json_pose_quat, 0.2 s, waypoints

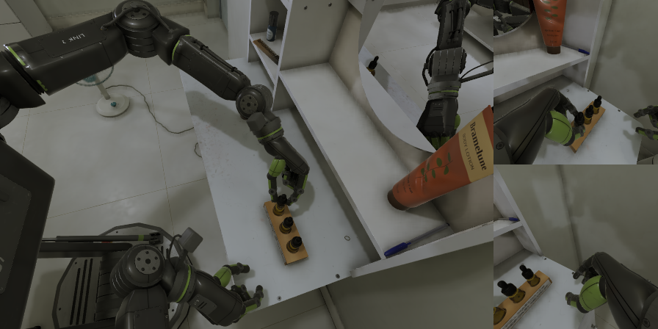R 468 -118 56, 65 29 -70, 41 -91 0, 17, tips 15 24 124, 15 69 125, 6 43 74, -10 40 66, -22 39 60. L 569 29 91, -26 -61 -75, -92 40 0, 8, tips 15 -29 124, 15 -61 125, 7 -45 63, -10 -43 56, -22 -42 51. Base. Camera 428 -161 594, 13 50 -86, 98 -19 4
{"right": {"position": [0.468, -0.118, 0.056], "rotation": [0.079, -0.902, -0.195, -0.377], "gripper": 0.017, "thumb": [0.015, 0.024, 0.124], "index": [0.015, 0.069, 0.125], "middle": [0.006, 0.043, 0.074], "ring": [-0.010, 0.040, 0.066], "little": [-0.022, 0.039, 0.060]}, "left": {"position": [0.569, 0.029, 0.091], "rotation": [0.295, 0.513, -0.783, 0.194], "gripper": 0.008, "thumb": [0.015, -0.029, 0.124], "index": [0.015, -0.061, 0.125], "middle": [0.007, -0.045, 0.063], "ring": [-0.010, -0.043, 0.056], "little": [-0.022, -0.042, 0.051]}, "base": [0.000, 0.000, 0.000]}

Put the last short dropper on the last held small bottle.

{"right": {"little": [-0.021, 0.039, 0.060]}, "left": {"position": [0.568, 0.029, 0.082], "rotation": [0.294, 0.513, -0.782, 0.195], "gripper": 0.000, "thumb": [0.016, -0.045, 0.120], "index": [0.017, -0.047, 0.120], "ring": [-0.011, -0.044, 0.055], "little": [-0.021, -0.041, 0.052]}}
